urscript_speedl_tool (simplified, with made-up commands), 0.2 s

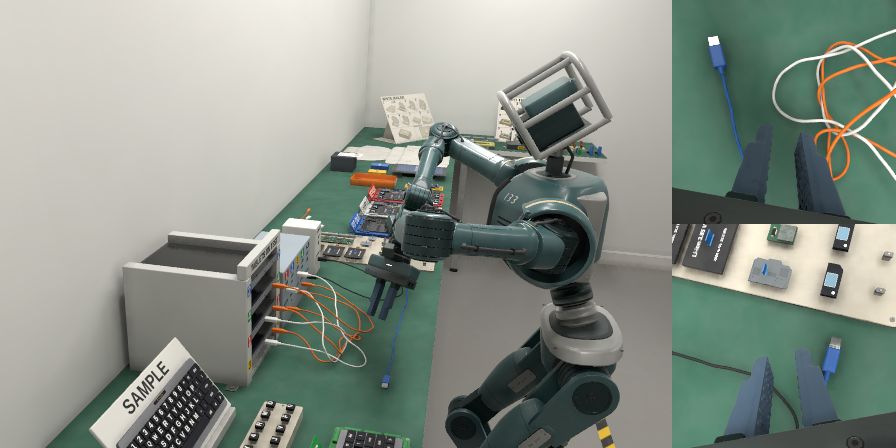R 203 628 1697, -13 86 48, 96 0 27, 20. L 116 623 1268, -31 87 -39, -79 0 62, 20. Base. Camera 1544, 1 31 95, 100 -4 0

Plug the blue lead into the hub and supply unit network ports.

right: speedl(in_tool([-0.039, 0.108, 0.001, -0.34, -0.01, 0.60]), a=5)
right: rq_move(209)
left: speedl(in_tool([0.101, -0.171, 0.076, 0.35, -0.01, -0.59]), a=5)
left: rq_move(209)
set_base([0.000, 0.000, 0.00])
